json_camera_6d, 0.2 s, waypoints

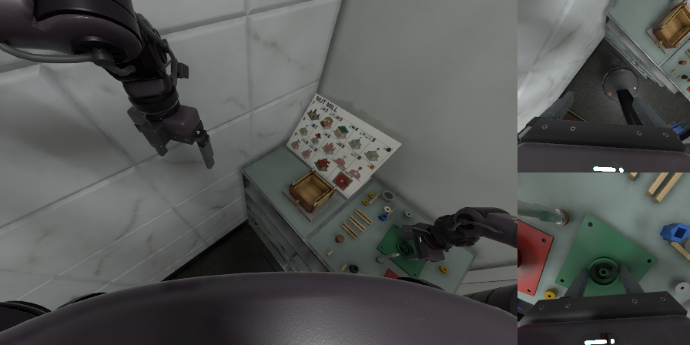R 556 285 672, 1 58 82, 21 -80 57, 58. L -164 -37 399, 0 58 82, 95 24 -17, 110. Base. Camera 745, 0 -58 -82
{"right": {"position": [0.556, 0.285, 0.672], "rotation": [-0.977, -0.169, 0.127, 0.211, -0.798, 0.565], "gripper": 0.058}, "left": {"position": [-0.164, -0.037, 0.399], "rotation": [0.299, -0.777, 0.553, 0.954, 0.245, -0.173], "gripper": 0.110}, "base": [0.000, 0.000, 0.000]}

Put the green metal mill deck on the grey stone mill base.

{"right": {"position": [0.556, 0.282, 0.667], "rotation": [-0.975, -0.180, 0.130, 0.222, -0.796, 0.563], "gripper": 0.048}, "left": {"position": [-0.164, -0.038, 0.399], "rotation": [0.290, -0.781, 0.553, 0.957, 0.237, -0.168], "gripper": 0.110}, "base": [0.001, 0.000, 0.000]}
